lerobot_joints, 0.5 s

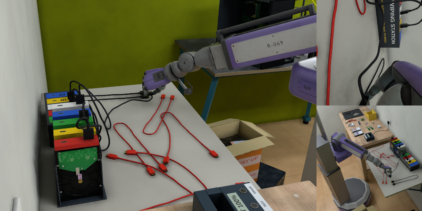R joints 66 67 27 11 -14 -73, 297 -583 48, -25 -65 -72, 94 -33 -3, 4, tips 14 30 122, 16 65 123, 7 33 72, -8 29 66, -17 31 58. Torso joints 705. Base. Camera 1005 475 604, -52 -74 -43, -82 57 2
{"j1.pos": 66.1, "j2.pos": 67.1, "j3.pos": 27.4, "j4.pos": 11.4, "j5.pos": -13.9, "j6.pos": -72.8, "grip.pos": 4, "thumb_x.pos": 14.3, "thumb_y.pos": 30.1, "thumb_z.pos": 122.3, "index_x.pos": 15.7, "index_y.pos": 64.7, "index_z.pos": 122.6, "middle_x.pos": 6.7, "middle_y.pos": 32.6, "middle_z.pos": 72.4, "ring_x.pos": -7.7, "ring_y.pos": 28.5, "ring_z.pos": 66.2, "little_x.pos": -16.7, "little_y.pos": 30.8, "little_z.pos": 58.2, "t1.pos": 704.7, "forward.pos": 0.0, "left.pos": 0.0, "turn_left.pos": 0.0}

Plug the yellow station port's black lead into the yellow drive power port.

{"j1.pos": 67.3, "j2.pos": 73.1, "j3.pos": 14.6, "j4.pos": 17.1, "j5.pos": -26.8, "j6.pos": -73.0, "grip.pos": 0, "thumb_x.pos": 16.3, "thumb_y.pos": 48.1, "thumb_z.pos": 115.8, "index_x.pos": 17.6, "index_y.pos": 49.6, "index_z.pos": 118.6, "middle_x.pos": 6.7, "middle_y.pos": 32.5, "middle_z.pos": 71.9, "ring_x.pos": -8.3, "ring_y.pos": 29.1, "ring_z.pos": 63.8, "little_x.pos": -16.2, "little_y.pos": 30.6, "little_z.pos": 58.4, "t1.pos": 704.8, "forward.pos": 0.1, "left.pos": -0.1, "turn_left.pos": 0.0}
